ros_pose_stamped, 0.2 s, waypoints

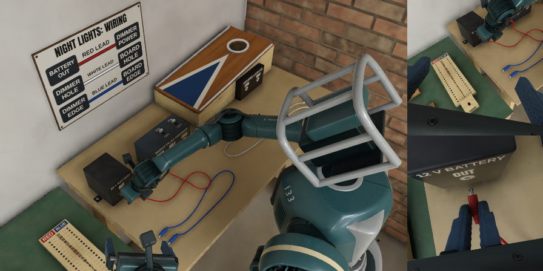R 599 25 56, 44 -14 -89, -29 -96 1, 11. L 392 297 324, 60 -62 -50, -80 -48 -36, 110. Base. Camera 98 636 1088, 27 -65 -71, -93 -38 0
right_pose: {position: {x: 0.5989, y: 0.0249, z: 0.0557}, orientation: {x: 0.962, y: -0.139, z: 0.232, w: 0.038}}
right_gripper: {position: 0.0110}
left_pose: {position: {x: 0.3917, y: 0.2974, z: 0.3240}, orientation: {x: 0.706, y: -0.501, z: 0.492, w: 0.093}}
left_gripper: {position: 0.1100}
base: {forward: 0.0000, left: 0.0000, turn_left: 0.000}

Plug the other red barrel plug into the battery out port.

right_pose: {position: {x: 0.6034, y: 0.0246, z: 0.0557}, orientation: {x: 0.961, y: -0.148, z: 0.232, w: 0.040}}
right_gripper: {position: 0.0000}
left_pose: {position: {x: 0.3917, y: 0.2973, z: 0.3240}, orientation: {x: 0.706, y: -0.501, z: 0.492, w: 0.093}}
